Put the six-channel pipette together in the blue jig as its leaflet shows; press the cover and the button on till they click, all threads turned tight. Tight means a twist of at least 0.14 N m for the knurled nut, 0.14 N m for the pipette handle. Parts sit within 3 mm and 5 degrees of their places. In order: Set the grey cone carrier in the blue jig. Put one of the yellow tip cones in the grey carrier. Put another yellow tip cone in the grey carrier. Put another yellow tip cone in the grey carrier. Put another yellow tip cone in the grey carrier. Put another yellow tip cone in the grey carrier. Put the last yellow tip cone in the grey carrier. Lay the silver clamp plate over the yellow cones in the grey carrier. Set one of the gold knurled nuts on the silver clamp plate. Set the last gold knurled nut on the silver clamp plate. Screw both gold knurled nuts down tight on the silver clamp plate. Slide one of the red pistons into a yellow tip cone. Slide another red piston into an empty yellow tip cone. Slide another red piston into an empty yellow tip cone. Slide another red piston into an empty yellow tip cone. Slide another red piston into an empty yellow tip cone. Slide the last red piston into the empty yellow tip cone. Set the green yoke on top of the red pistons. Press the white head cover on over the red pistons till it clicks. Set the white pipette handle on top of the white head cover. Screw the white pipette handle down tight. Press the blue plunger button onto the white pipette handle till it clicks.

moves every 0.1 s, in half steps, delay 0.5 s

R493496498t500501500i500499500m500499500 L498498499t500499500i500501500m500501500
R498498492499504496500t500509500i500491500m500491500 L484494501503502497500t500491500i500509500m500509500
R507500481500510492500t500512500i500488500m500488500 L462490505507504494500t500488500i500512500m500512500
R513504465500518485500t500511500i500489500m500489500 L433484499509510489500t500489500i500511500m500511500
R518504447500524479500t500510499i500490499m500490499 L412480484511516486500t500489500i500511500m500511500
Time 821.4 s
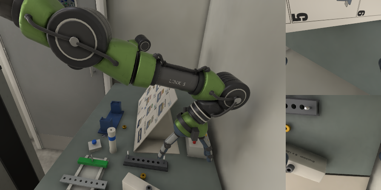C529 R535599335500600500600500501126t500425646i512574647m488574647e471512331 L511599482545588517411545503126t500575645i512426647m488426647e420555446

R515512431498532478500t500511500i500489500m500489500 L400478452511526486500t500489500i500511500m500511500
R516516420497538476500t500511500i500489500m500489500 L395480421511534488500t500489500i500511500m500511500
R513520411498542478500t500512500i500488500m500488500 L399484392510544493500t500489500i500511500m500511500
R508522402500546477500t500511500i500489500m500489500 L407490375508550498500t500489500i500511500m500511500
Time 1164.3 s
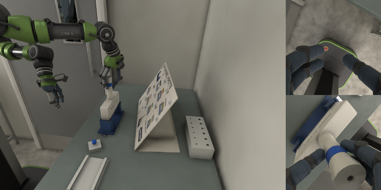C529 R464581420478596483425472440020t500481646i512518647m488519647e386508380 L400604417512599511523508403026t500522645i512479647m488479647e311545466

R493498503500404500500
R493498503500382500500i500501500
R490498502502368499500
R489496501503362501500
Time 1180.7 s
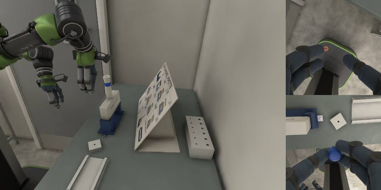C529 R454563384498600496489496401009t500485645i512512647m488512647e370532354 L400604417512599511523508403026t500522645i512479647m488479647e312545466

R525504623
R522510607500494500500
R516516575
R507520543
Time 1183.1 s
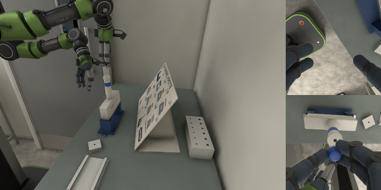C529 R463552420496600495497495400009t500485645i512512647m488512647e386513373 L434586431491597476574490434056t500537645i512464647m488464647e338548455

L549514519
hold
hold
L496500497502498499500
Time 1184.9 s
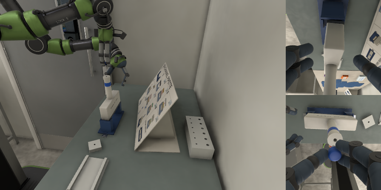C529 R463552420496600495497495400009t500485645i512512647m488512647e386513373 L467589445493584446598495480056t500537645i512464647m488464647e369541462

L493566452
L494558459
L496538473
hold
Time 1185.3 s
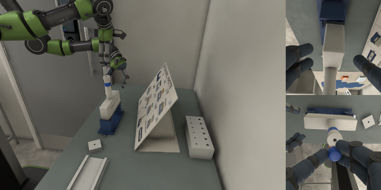C529 R463553420496600495497495400009t500485645i512512647m488512647e386513373 L467592443493584446598495480056t500537645i512464647m488464647e368541461

L497504495
hold
hold
hold
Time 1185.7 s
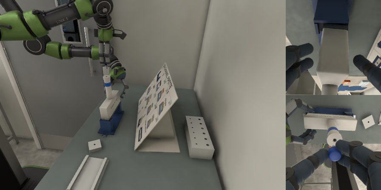C529 R463553420496600495497495400009t500485645i512512647m488512647e386513373 L467603436492584446598496479056t500537645i512464647m488464647e369542459

hold
L497496495
hold
hold
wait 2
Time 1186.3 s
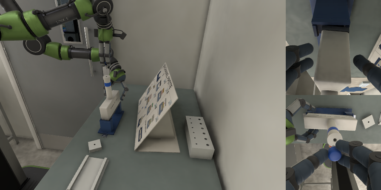C529 R463552420496600495497495400009t500485645i512512647m488512647e386513373 L467605435493584446598495480056t500537645i512464647m488464647e369541459

Lt500495500i500505500m500505500
L497500499497500499500
Lt500495500i500505500m500505500
Lt500495500i500505500m500505500
Lt500495500i500506500m500505500
Lt500495500i500506500m500505500
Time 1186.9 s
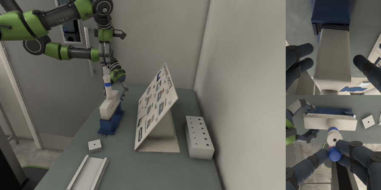C529 R463552420496600495497495400009t500485645i512512647m488512647e386513373 L467604434493584446598495480056t500537645i512464647m488464647e369542459

Lt500495500i500506500m500505500
Lt500495500i500506500m500505500
Lt500495500i500501500m500506500
Rm500494498 Lt500497499i500503499m500503499
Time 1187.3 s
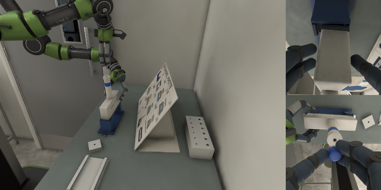C529 R463553420496600495497495400009t500485645i512512647m488512647e386513373 L467605434493583445598495480046t500532645i512469647m488469647e369542459

L497496499503498501500t500492498i500508498m500507498
Lt500486495i500513496m500511496
L495494498504496503500t500485495i500513496m500512496
L495494498502496504500t500484495i500514496m500513496
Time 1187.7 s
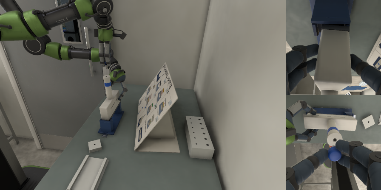C529 R463552420496600495497495400009t500485645i512512647m488512647e386513373 L466605434493583445598495480035t500526646i512474647m488474647e369542459

L493494499503494505500t500485495
L493494499503494505500
L496496500502494504500
L496496500
L497496499
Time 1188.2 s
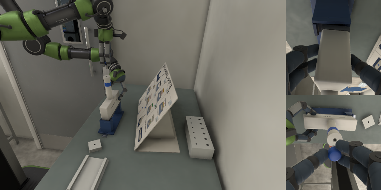C529 R463553420496600495497495400009t500485645i512512647m488512647e386513373 L466605434493584446598496481033t500525645i512475647m488475647e368542459

hold
hold
L497498499497500499500
L498500501
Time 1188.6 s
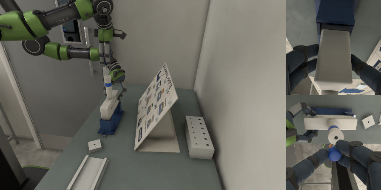C529 R463552420496600495497495400009t500485645i512512647m488512647e386513373 L466604434492584447599499484032t500525645i512475647m488475646e367542458

L496502502496500500500
L498504501496498500500
L498504501496498500500
L498504501496500500500
hold
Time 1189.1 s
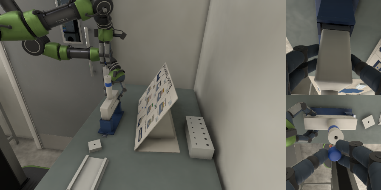C529 R463553420496600495497495400009t500485645i512512647m488512647e386513373 L466605434492584446599499484032t500525645i512476647m488475646e367542458

hold
hold
hold
Lt500489497i500510498m500509498
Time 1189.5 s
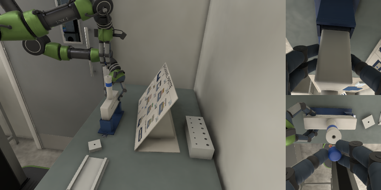C529 R463552420496600495497495400009t500485645i512512647m488512647e386513373 L466606435492583444599499485032t500525645i512476647m488475646e368542459

Lt500496499i500503499m500503499
Lt500501500i500499500m500499500
Lt500502500i500498500m500498500
Lt500503500i500497500m500497500
Lt500504500i500496500m500496500
Lt500510500i500491500m500491500
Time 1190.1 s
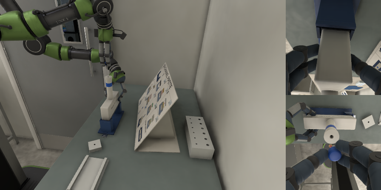C529 R463552420496600495497495400009t500485645i512512647m488512647e386513373 L466606435492582443599499485034t500526645i512475647m488475647e368542459

Lt500508500
Lt500506500
hold
hold
hold
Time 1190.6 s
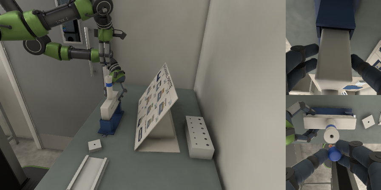C529 R463553420496600495497495400009t500485645i512512647m488512647e386513373 L466606435492582443599499485041t500530645i512471647m488471647e368542459

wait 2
L498494501
L498482510
L501466520
L501444535
R497500499 L504428547
R497514499 L506418555
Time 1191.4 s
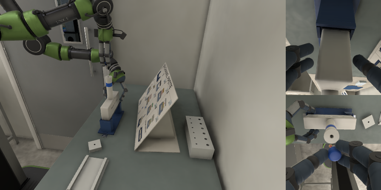C529 R463552420496600495497495400009t500485645i512512647m488512647e386513373 L466606435492582443599499485055t500537645i512464647m488464647e368542459

R497528499499498498500 L507414556
R497540499 L505418553
R496542497 L503426547
R498530496 L501450530
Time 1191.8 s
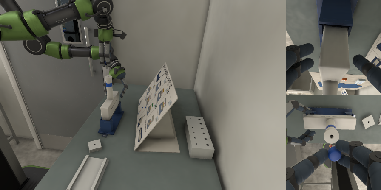C529 R463553420496600495497495400009t500485645i512512647m488512647e386513373 L466600439492582443599499485055t500537645i512464647m488464647e368542460

R498516496502500499500 L499472516
Rt500505499i500494498
R496498497 L497496499
hold
